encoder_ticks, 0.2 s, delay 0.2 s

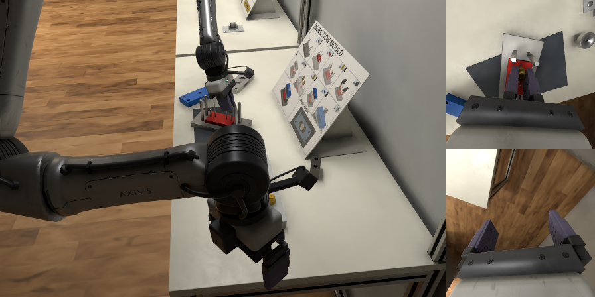R joints -20 35 11 115 38 -92 141, 308 -429 275, 9 4 -100, 71 -70 3, 94. L joints 14 54 -92 101 -5 -42 -103, 200 283 89, 28 -9 -96, -32 -95 0, 13. Torso joints 754. Base. Camera 327 -777 738, -11 78 -61, 99 11 -4
1825,2441,2168,3357,2481,1005,3648,94,2211,2658,1005,3199,1992,1566,872,13,754,0,0,2048

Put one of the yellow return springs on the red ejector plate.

1826,2441,2168,3356,2481,1005,3648,94,2209,2647,1006,3177,1988,1576,875,0,754,0,0,2048
